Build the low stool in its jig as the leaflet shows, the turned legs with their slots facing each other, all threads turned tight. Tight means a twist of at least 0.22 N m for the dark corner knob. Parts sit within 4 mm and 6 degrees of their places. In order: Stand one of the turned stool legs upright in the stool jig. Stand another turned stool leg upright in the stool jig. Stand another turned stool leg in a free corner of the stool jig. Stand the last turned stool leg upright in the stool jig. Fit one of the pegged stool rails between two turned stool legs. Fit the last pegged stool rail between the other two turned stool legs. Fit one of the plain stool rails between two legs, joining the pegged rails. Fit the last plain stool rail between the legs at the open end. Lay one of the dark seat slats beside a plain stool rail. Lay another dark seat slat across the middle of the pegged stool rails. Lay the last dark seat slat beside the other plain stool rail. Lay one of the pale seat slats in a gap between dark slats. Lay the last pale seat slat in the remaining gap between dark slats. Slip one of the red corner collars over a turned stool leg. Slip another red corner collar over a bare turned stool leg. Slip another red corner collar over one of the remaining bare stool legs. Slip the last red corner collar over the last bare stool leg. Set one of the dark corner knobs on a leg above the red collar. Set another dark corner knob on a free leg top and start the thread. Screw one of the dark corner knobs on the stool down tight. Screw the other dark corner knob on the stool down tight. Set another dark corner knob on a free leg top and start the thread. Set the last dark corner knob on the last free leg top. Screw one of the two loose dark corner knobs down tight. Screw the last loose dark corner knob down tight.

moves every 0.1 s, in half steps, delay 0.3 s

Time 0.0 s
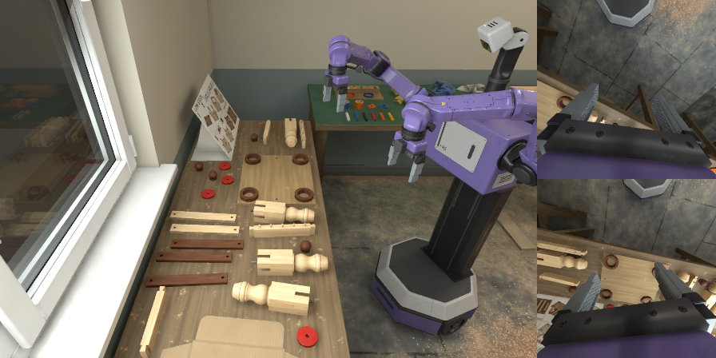C537 R564648570500600500537500407094e618625626 L610666482500600500538500407094e691601462

hold
R500496500 L500496500
R500488500e500488500 L500488500e500488500
R500474500e500474500 L500474500e500474500
R500458500e500458500 L500458500e500458500
R502446501e501448498 L502446501e502450501
R502436501e502442497 L502438501e502446501
R502436501e502442497 L500436500e502446501
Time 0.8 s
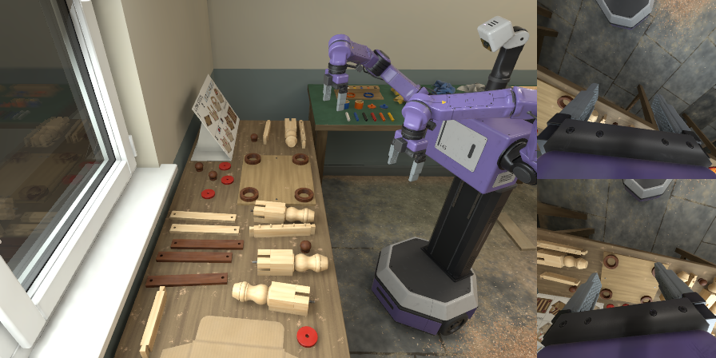C537 R564646570500600500537500407094e618623626 L610664482500600500537500407094e691599462

R500440500e502444497 L500440500e502446501
R500448500e500448500 L501448498e500448500
R501450498e500448500 L501450498e500448500
R501448498e500448500 L500448500e500448500
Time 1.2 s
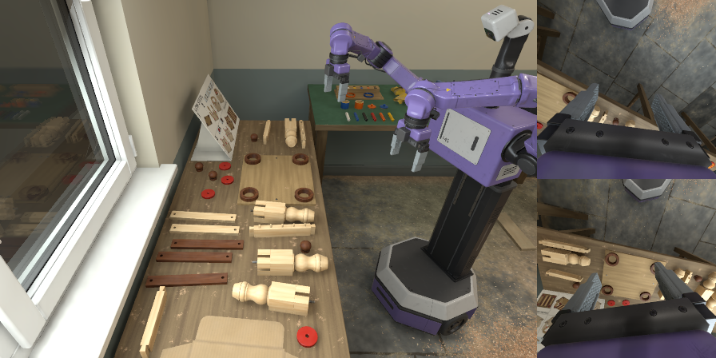C537 R564636570500600500537500407094e618614626 L610655482500600500538500407094e691590462

R500450500e500448500 L500448500e500448500
R500448500e500448500 L500448500e500448500
R500450500e500448500 L500450500e500448500
R500448500e500450500 L500450500e500448500
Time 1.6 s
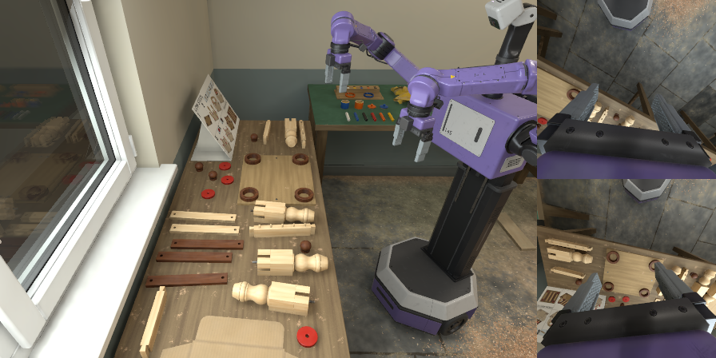C537 R564627570500600500537500407094e618605626 L610646482500600500538500407094e691581462

R500450500e499450502 L500450500e500448500
R500448500e500448500 L500448500e500448500
R500448500e500448500 L500448500e500448500
R500448500e500448500 L500448500e500448500
